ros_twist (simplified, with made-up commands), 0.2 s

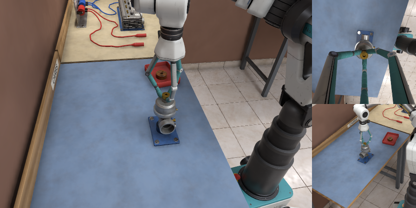R 495 -85 160, 0 0 -100, -87 50 0, 18, tips 0 -15 198, 14 6 199, -13 10 199. Camera 711 479 647, -23 -72 -66, -96 28 4

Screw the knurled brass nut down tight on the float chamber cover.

twist: {linear: {x: 0.000, y: 0.000, z: 0.000}, angular: {x: 0.00, y: 0.00, z: 0.00}}
gripper: {position: 0.074}
thumb: {thumb_x: 0.000, thumb_y: 0.000, thumb_z: 0.000}
index: {index_x: 0.000, index_y: 0.000, index_z: 0.000}
middle: {middle_x: 0.000, middle_y: 0.000, middle_z: 0.000}
